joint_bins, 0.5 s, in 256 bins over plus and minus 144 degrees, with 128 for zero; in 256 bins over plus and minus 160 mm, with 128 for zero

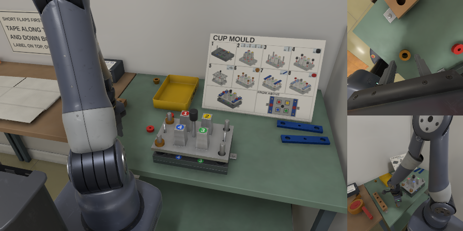R joints -25 23 122 -1 35 138, 318 120 61, 0 -1 -100, 92 -38 0, 47. Torso joints 526. Base. Camera -297 -297 681, 76 24 -61, 27 -96 -5

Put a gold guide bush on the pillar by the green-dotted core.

128 129 128 128 127 128 109 128 128 128 128
